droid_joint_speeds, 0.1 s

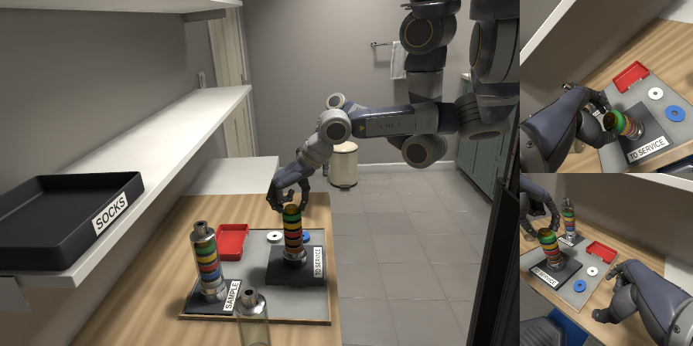R joints 37 0 4 103 43 -94 -38, 375 -267 180, -9 41 -91, 98 21 0, 44, tips 15 7 125, 16 87 126, 6 44 74, -10 40 66, -21 39 60. L joints -101 55 99 99 -53 -51 -2, 425 -27 202, 0 0 -100, -100 1 0, 39, tips 15 -20 124, 24 -73 125, 7 -73 126, -10 -40 66, -21 -39 59. Torso joints 755. Base. Camera 346 735 632, 18 -90 -40, -98 -15 -10

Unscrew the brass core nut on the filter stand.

[0.00, 0.00, 0.00, -0.01, 0.00, 0.00, 0.00, 0.54, 0.000, 0.000, 0.000, 0.000, 0.000, 0.000, 0.000, 0.000, 0.000, 0.000, 0.000, 0.000, 0.000, 0.000, 0.000, 0.47, -0.65, -0.40, 0.12, 1.73, -1.06, -2.08, 0.59, 0.000, 0.000, 0.000, 0.000, 0.000, 0.000, 0.000, 0.000, 0.000, 0.000, 0.000, 0.000, 0.000, 0.000, 0.000, 0.000, 0.000, 0.000, 0.00]
